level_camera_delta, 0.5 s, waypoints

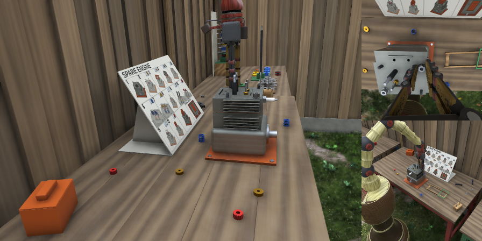R 155 179 867, 1 100 0, 25 0 97, 21. Base. Camera 381, -2 33 94, 100 7 0

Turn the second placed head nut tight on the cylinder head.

R501499499499379501500 B500500500
